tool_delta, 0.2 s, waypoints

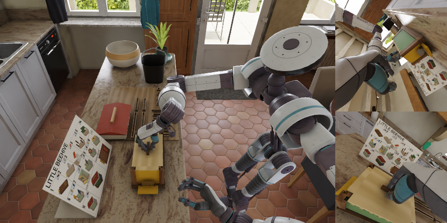R -86 860 700, -1 100 1, -100 -1 0, 9, tips 21 42 153, 30 71 155, 6 73 154. L 76 834 440, -97 -24 -1, -1 7 -100, 26, tips 21 -35 153, 29 -81 154, 6 -81 155. Base. Camera 1986, 1 66 75, 100 -2 0

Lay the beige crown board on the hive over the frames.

R500500499500500500503t500499500i500502500m500501500 L500500500500500500501t500501501i500501500m500500500 B500500500
